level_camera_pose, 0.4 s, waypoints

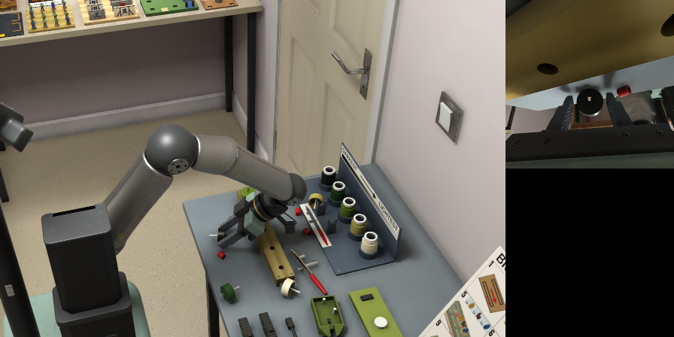R -60 1218 1222, -71 71 3, -5 0 -100, 50. Base. Camera 1241, 1 63 77, 100 -1 0
R485804555429571503495500400050 B500500500

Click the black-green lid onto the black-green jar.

R485804555430571503495500400032
